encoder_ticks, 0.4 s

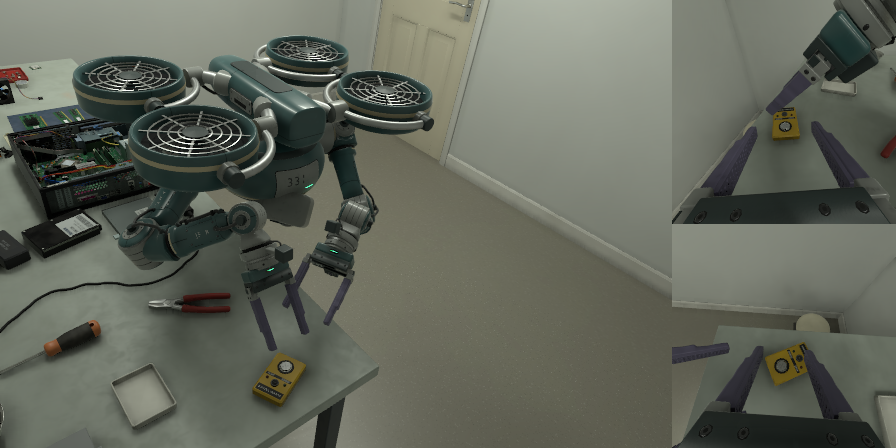R joints 63 55 -44 115 54 -90 -134, 452 -247 109, 64 -1 -77, -2 -100 0, 60. L joints 46 -8 -39 89 40 -65 170, 417 -176 104, 39 -80 -45, -90 -44 1, 79. Torso joints 419. Camera 934 -622 818, -58 56 -59, 63 77 10
2760,2675,1548,3355,2658,1020,523,60,2572,1956,1604,3063,2504,1303,3983,79,419

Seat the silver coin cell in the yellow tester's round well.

done
